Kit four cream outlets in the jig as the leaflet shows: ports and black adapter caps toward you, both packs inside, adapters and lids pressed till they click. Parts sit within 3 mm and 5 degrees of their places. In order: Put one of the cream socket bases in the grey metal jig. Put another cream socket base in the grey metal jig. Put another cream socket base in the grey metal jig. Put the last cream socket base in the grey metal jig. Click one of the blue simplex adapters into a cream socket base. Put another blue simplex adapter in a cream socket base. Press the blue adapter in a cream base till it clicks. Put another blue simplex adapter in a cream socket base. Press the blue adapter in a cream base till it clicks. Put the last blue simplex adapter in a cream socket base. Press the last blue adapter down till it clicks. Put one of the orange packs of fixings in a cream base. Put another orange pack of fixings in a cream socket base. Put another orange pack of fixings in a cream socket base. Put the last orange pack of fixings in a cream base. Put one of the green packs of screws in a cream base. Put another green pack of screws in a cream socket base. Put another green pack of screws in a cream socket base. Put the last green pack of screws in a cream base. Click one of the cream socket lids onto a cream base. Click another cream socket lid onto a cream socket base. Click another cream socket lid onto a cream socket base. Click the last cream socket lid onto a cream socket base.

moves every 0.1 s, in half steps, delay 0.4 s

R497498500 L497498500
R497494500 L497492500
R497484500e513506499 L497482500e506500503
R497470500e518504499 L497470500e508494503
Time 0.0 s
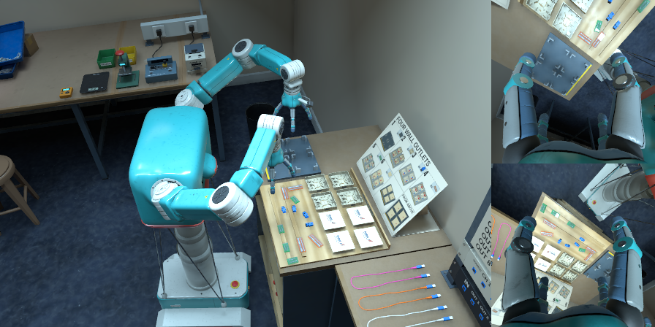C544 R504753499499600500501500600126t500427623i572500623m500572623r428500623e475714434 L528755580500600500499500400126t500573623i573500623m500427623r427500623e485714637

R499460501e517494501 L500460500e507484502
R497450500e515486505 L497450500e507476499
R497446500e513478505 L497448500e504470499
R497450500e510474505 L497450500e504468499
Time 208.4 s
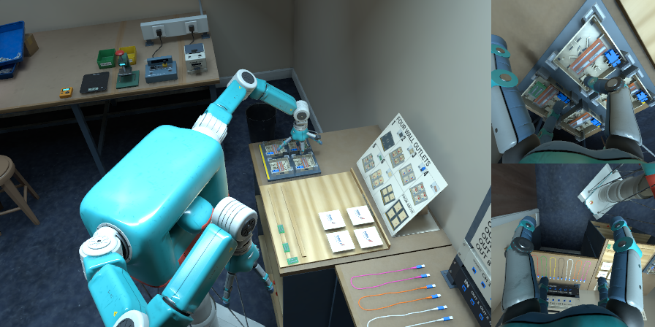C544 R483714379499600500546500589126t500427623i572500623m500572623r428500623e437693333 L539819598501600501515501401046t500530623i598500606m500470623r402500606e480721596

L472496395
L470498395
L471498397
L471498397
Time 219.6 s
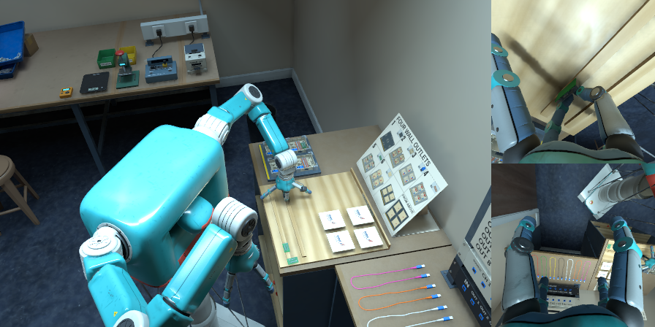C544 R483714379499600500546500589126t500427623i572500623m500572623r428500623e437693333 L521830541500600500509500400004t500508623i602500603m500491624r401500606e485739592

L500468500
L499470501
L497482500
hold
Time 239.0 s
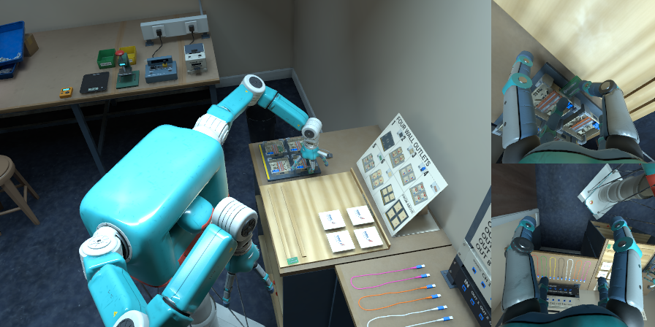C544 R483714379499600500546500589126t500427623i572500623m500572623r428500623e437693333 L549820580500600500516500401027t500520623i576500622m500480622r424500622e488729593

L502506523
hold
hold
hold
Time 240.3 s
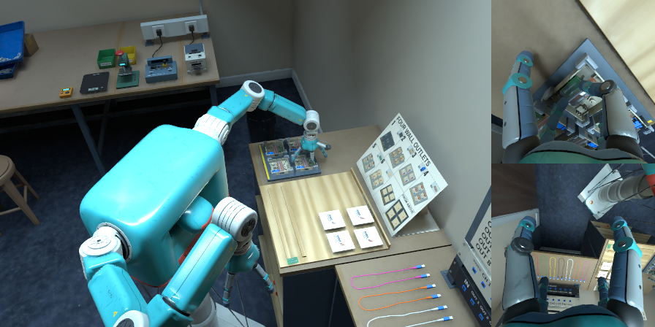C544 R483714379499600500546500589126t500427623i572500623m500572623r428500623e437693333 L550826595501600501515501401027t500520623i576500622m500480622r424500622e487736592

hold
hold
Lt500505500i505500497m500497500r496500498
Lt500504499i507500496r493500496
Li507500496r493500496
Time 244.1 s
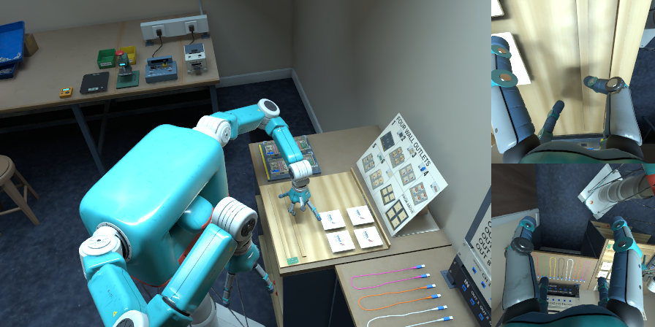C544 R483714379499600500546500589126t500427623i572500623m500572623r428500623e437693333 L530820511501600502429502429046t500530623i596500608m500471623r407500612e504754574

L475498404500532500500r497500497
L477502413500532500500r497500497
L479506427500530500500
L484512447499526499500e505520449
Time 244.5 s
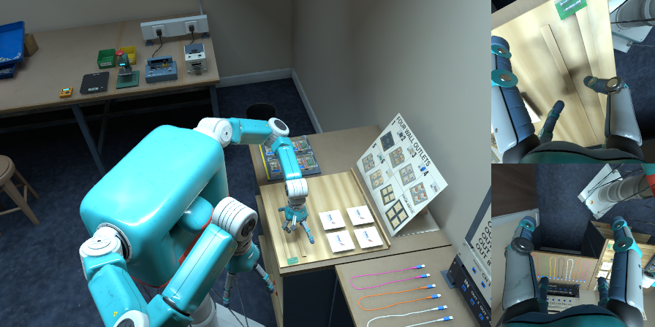C544 R483714379499600500546500589126t500427623i572500623m500572623r428500623e437693333 L526820492501600502416501446046t500530623i596500608m500471623r406500610e510762562

L490518466497518500500r499500499
L494512484499510501500
L499502496
hold
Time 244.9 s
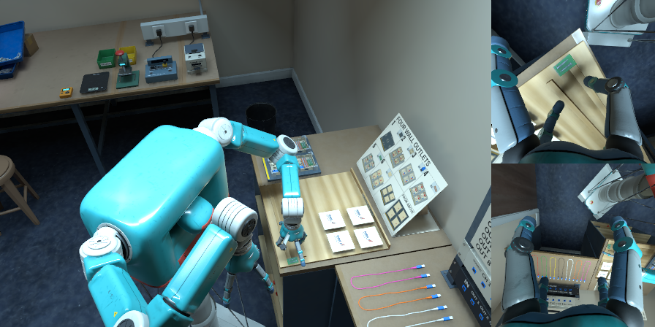C544 R483714379499600500546500589126t500427623i572500623m500572623r428500623e437693333 L521821471501600502405501470046t500530623i596500608m500471623r403500607e516769541

hold
L506502500
L513508499500502500500
L510516499
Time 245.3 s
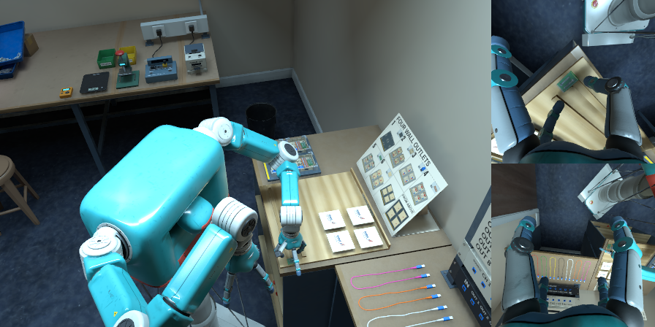C544 R483714379499600500546500589126t500427623i572500623m500572623r428500623e437693333 L520824468501600501403501476046t500530623i596500608m500471623r402500607e516770539

L501522501499502499500
L497522500
L499518501500500500500
L499512501
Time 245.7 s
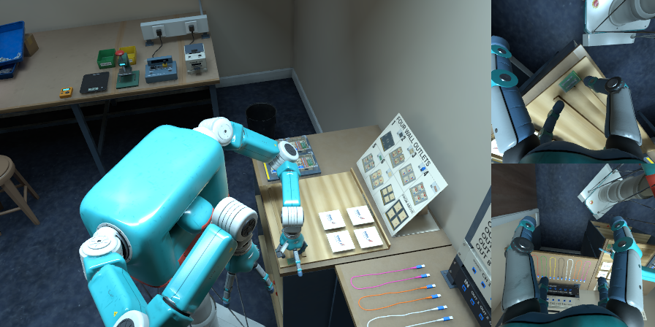C544 R483714379499600500546500589126t500427623i572500623m500572623r428500623e437693333 L521825468500600501403501477046t500530623i596500608m500471623r402500607e516770539

L499506501
hold
hold
hold
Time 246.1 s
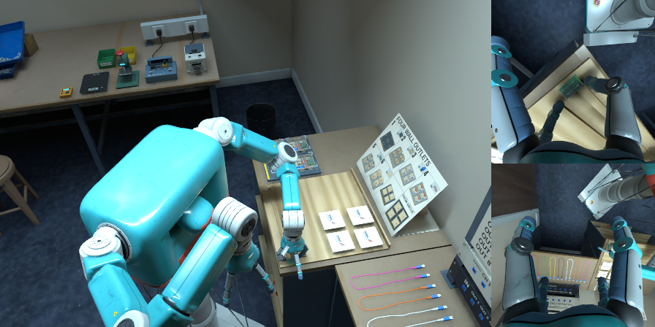C544 R483714379499600500546500589126t500427623i572500623m500572623r428500623e437693333 L522830468501600501403501477046t500530623i596500608m500471623r402500607e515772539

Lt500495500i500500501m500504500r501500502
hold
Lt500495500m500505500
Lt500495500m500505500
Lt500499500m500501500
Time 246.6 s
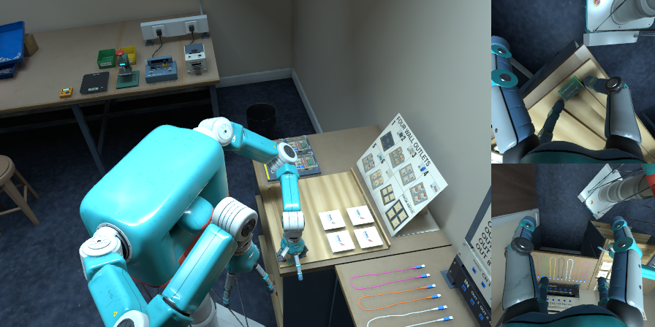C544 R483714379499600500546500589126t500427623i572500623m500572623r428500623e437693333 L522831468501600501403501477044t500529623i597500607m500471623r402500607e515772539

Lt500495498i499500501m500508497r502500502
Lt500491496i496500503m500514494r505500504
Lt500489495i493500505m500517493r505500504
Li495500504r505500504
Lt500489495i495500504m500517493r505500504
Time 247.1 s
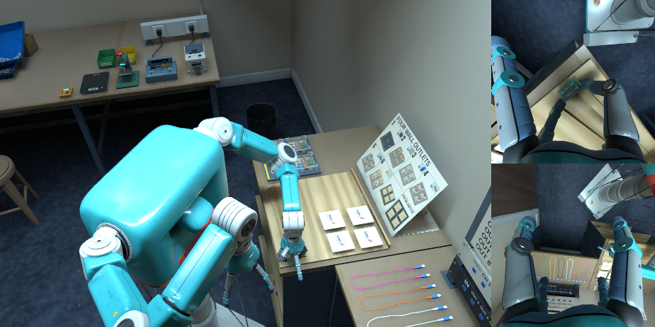C544 R483714379499600500546500589126t500427623i572500623m500572623r428500623e437693333 L522831468501600501403501477038t500525624i596500608m500474624r404500608e515772539

Li494500504r505500504
Lt500489496r506500504
Li494500504r506500504
Li494500503r505500503
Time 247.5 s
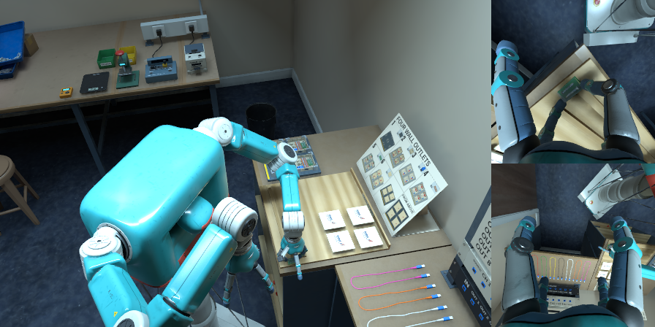C544 R483714379499600500546500589126t500427623i572500623m500572623r428500623e437693333 L522831468501600501403501477035t500524623i591500613m500475623r409500613e515772539

Li494500503r505500503
Li494500503
Li495500503r503500502
hold
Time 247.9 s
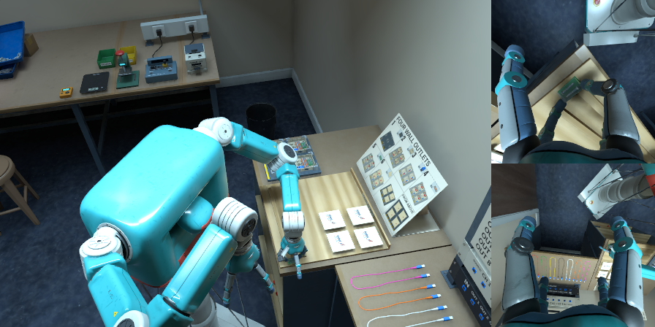C544 R483714379499600500546500589126t500427623i572500623m500572623r428500623e437693333 L522831468501600501403501477035t500524623i584500618m500475623r416500618e515772539

hold
hold
Lr499500499
hold
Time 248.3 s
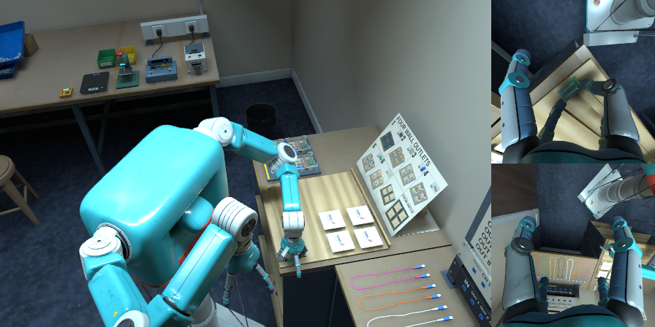C544 R483714379499600500546500589126t500427623i572500623m500572623r428500623e437693333 L522831468501600501403501477035t500524623i577500621m500475623r420500620e515772539

hold
Lt500506500i506500497m500497500r496500497
Lt500505499i507500496m500497499r493500496
Li507500496r493500496
Lt500504500i507500496m500496500r494500496
Lt500502501i507500496
Lt500501501i507500496m500498501r498500498
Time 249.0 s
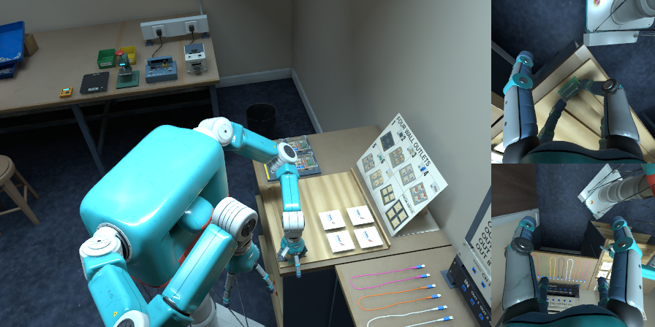C544 R483714379499600500546500589126t500427623i572500623m500572623r428500623e437693333 L522831468501600501403501477038t500526623i578500621m500475623r418500619e515772539

Lr496500497
Li502500498r496500496
Li502500498r495500496
Lr496500496
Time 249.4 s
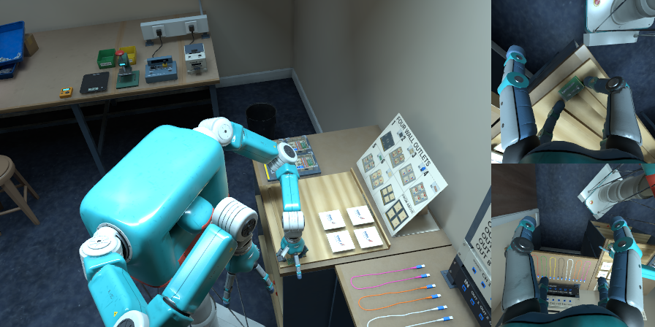C544 R483714379499600500546500589126t500427623i572500623m500572623r428500623e437693333 L522831468501600501403501477046t500530623i587500616m500471622r411500615e515772539

Li503500498r494500495
Li503500498
L499494499
L499480499i502500498
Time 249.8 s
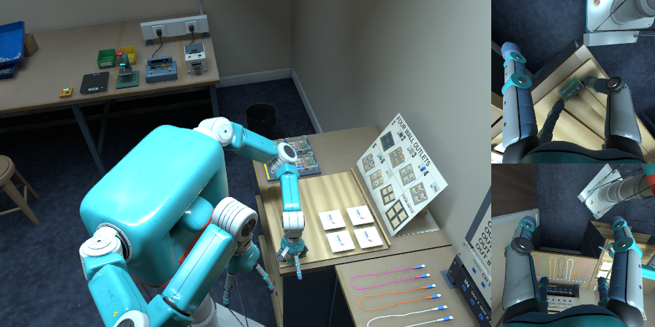C544 R483714379499600500546500589126t500427623i572500623m500572623r428500623e437693333 L522831468501600501403501477046t500530623i588500615m500470623r407500611e515772539

L499466501i502500498
L493462504i502500498
L486468505i503500498
L488482505i503500498
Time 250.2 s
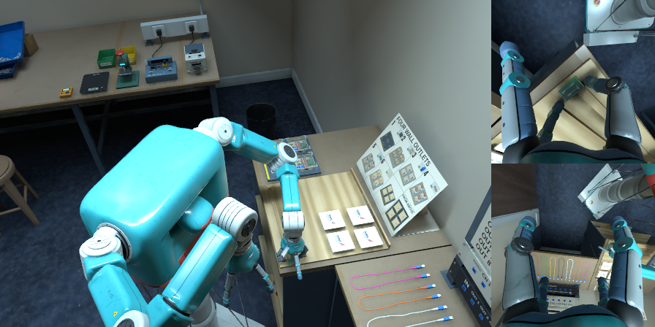C544 R483714379499600500546500589126t500427623i572500623m500572623r428500623e437693333 L522831468501600501403501477046t500530623i590500614m500470623r402500607e515772539

hold
L499498501i502500498
Li502500498
L500498500i502500498
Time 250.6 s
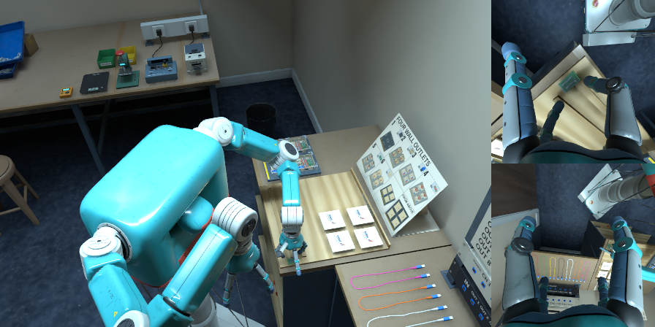C544 R483714379499600500546500589126t500427623i572500623m500572623r428500623e437693333 L520823468501600501403501477046t500530623i589500614m500470623r402500606e516769540

L506502497500502500500i502500498
L512508495500506500500i503500497
L507516496i504500497
L501522499i504500496
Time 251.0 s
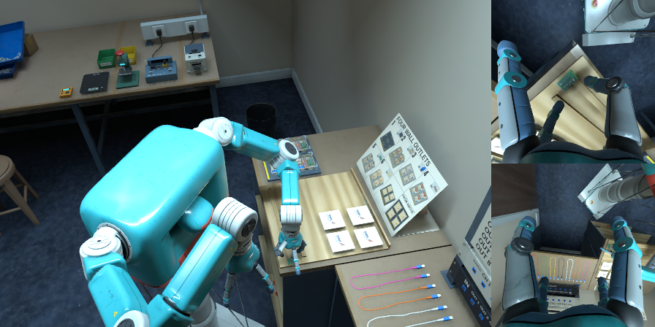C544 R483714379499600500546500589126t500427623i572500623m500572623r428500623e437693333 L520823468501600501403501477046t500530623i592500612m500470623r402500606e516769540

L499522501i503500497
L499518501i502500498
L497512500i502500498e490510498
L499508499
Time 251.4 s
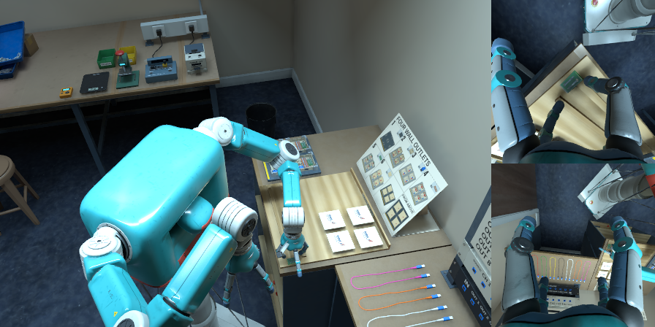C544 R483714379499600500546500589126t500427623i572500623m500572623r428500623e437693333 L522826467501600501402501480046t500530623i595500610m500470623r402500606e517769539

Li502500498
hold
hold
Lt500495500i499500500m500504500r502500502
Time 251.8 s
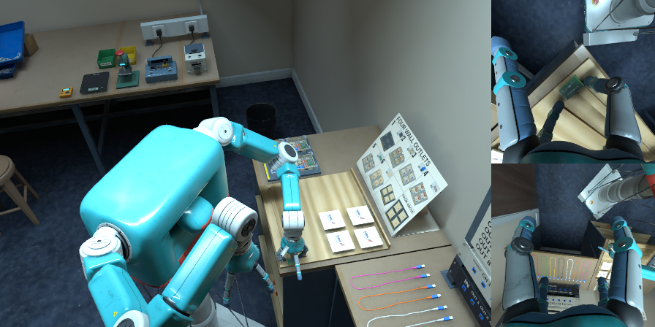C544 R483714379499600500546500589126t500427623i572500623m500572623r428500623e437693333 L522830467501600501402501480046t500530623i596500608m500470623r402500606e515772539

hold
Lt500495500m500504500
Lt500495500i502500498m500504500
Lt500499500m500502500
Lt500496498i503500497m500506498r501500501
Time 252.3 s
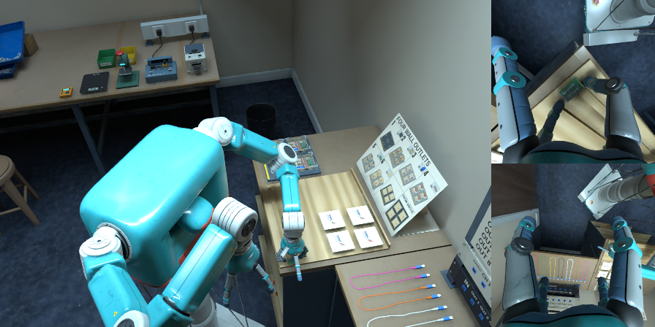C544 R483714379499600500546500589126t500427623i572500623m500572623r428500623e437693333 L522831467501600501402501480040t500527623i594500610m500473623r403500608e515772539

Lt500492496i501500500m500512495r505500504
L499498501t500489495i497500502m500517493
Li495500504r505500504
Li495500504r505500504
Li494500504r505500504
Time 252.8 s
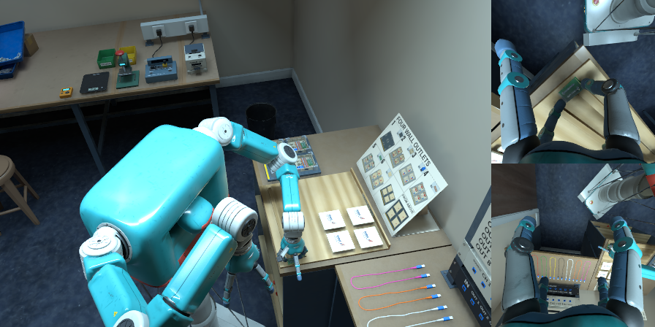C544 R483714379499600500546500589126t500427623i572500623m500572623r428500623e437693333 L522831467501600501402501480037t500524623i593500612m500474623r404500609e515772539

Li496500503r506500504
Li497500502r506500504
Li497500502r506500504
Li498500501r506500503
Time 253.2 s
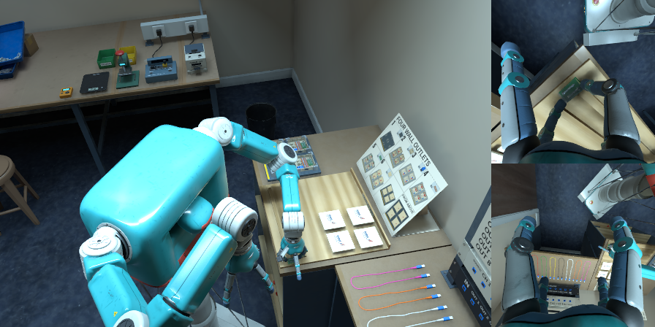C544 R483714379499600500546500589126t500427623i572500623m500572623r428500623e437693333 L522831467501600501402501480035t500524622i587500616m500475622r411500614e515772539

hold
Li499500501r504500502
Li497500501r505500502
hold
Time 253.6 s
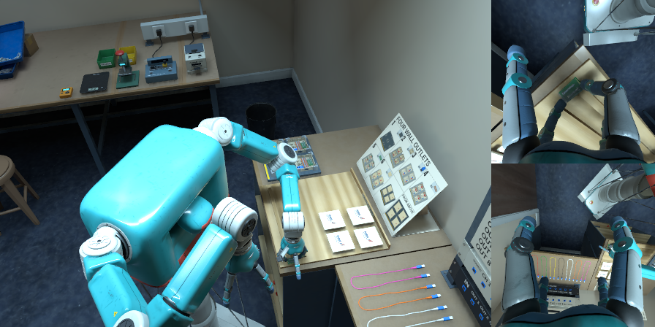C544 R483714379499600500546500589126t500427623i572500623m500572623r428500623e437693333 L522831467501600501402501480035t500524622i584500618m500475622r418500619e515772539

Li499500500
Li497500501
Li496500502
hold
hold
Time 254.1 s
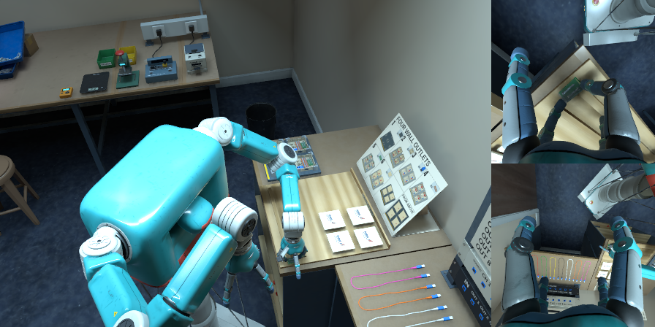C544 R483714379499600500546500589126t500427623i572500623m500572623r428500623e437693333 L522831467501600501402501480035t500524622i580500620m500475622r424500621e515772539

Lt500506500i507500496m500497500r493500496
Lt500505499i507500496m500497499
Lt500504499i507500496r493500496
Lt500504500i507500496m500496500r493500496
Lt500502501i507500496r493500496
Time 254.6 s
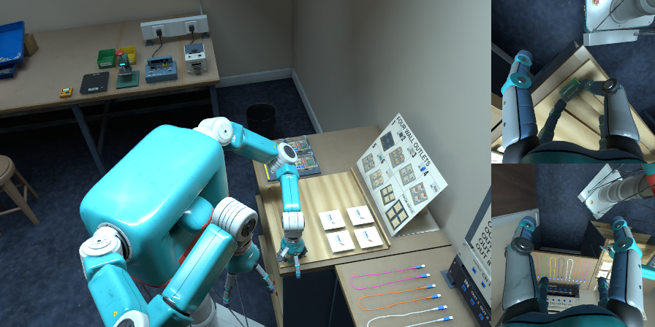C544 R483714379499600500546500589126t500427623i572500623m500572623r428500623e437693333 L522831467501600501402501480035t500524622i577500621m500475622r425500621e515772539

Li506500496m500498501r493500496
Li504500497m500499501r494500496
Lt500499501r494500495
Li503500497r494500495
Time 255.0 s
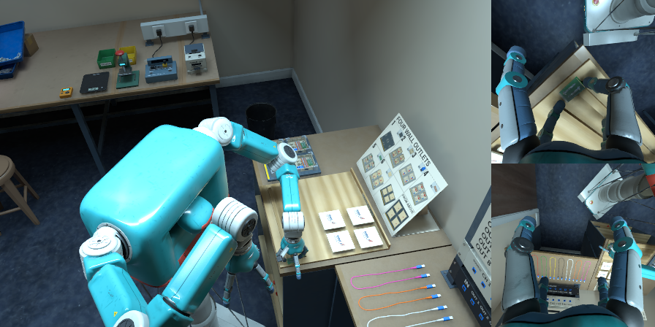C544 R483714379499600500546500589126t500427623i572500623m500572623r428500623e437693333 L522831467501600501402501480043t500529622i585500617m500472622r417500617e515772539

Li504500497r494500495
Li504500496
Li504500496r497500497
L499494501i502500498r497500498
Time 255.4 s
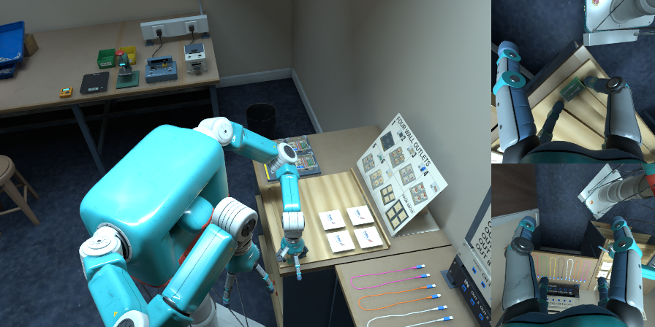C544 R483714379499600500546500589126t500427623i572500623m500572623r428500623e437693333 L522831467501600501402501480047t500530623i591500613m500470623r409500612e515772539

L499480501
L499466501i502500498r499500499
L493462504i502500498r499500499
L486468505
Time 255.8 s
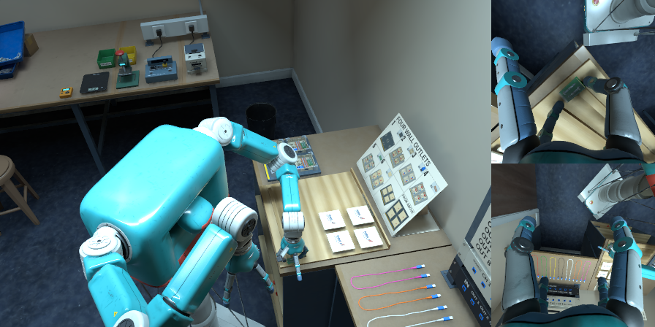C544 R483714379499600500546500589126t500427623i572500623m500572623r428500623e437693333 L522831467501600501402501480046t500529623i594500611m500470623r404500608e515772539

L489482502r500500499
L496494501r500500499
Lr501500500
Lr499500499
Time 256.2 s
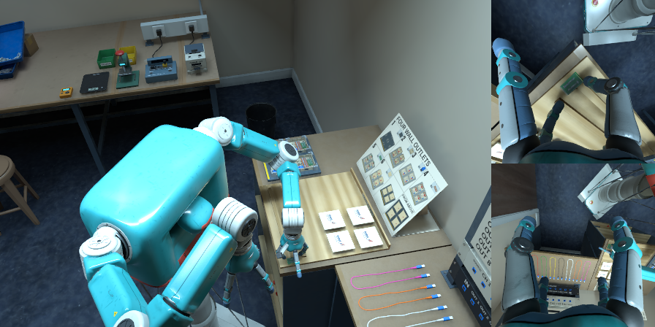C544 R483714379499600500546500589126t500427623i572500623m500572623r428500623e437693333 L521824468501600501402501480046t500529623i594500611m500470623r401500606e516769540

L500498500501500501500r498500499
L503502494514500503500
L505504487524498505500r499500499
L505506482528498507500r499500499e522494432
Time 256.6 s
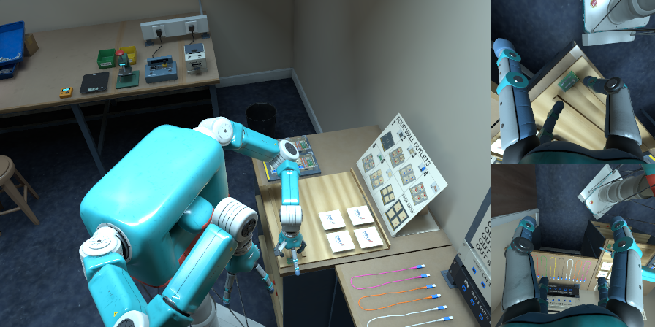C544 R483714379499600500546500589126t500427623i572500623m500572623r428500623e437693333 L520823468501600501402501480046t500529623i594500611m500470623r405500608e516769540

L506506483531500507500e526484428
L506506486531500507500r500500499e526476428
L505506487528498507500e520476433
L503508494517498504500e513482458
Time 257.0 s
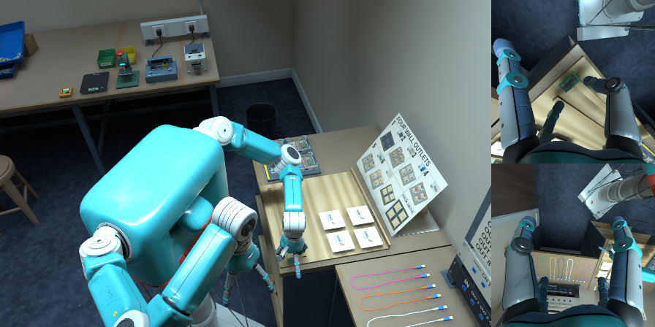C544 R483714379499600500546500589126t500427623i572500623m500572623r428500623e437693333 L521825466497599516402500479046t500529623i594500611m500470623r402500607e520769530

L500510503506500500500r498500499e506490486
L497514508r498500499e504494502
L497514508r498500498e503496503
L497512506e501500501
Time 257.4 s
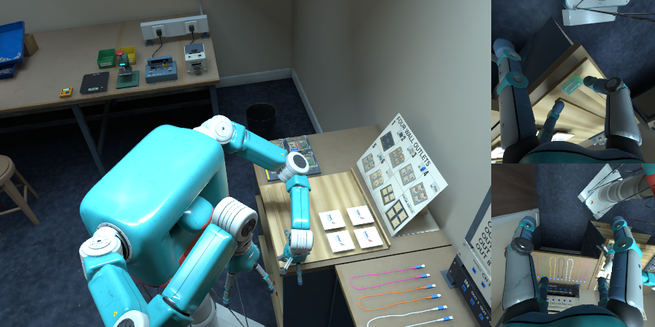C544 R483714379499600500546500589126t500427623i572500623m500572623r428500623e437693333 L522827464492594534402500478046t500529623i594500611m500470623r405500609e524764517

L497506503r499500499
hold
L499498501
hold
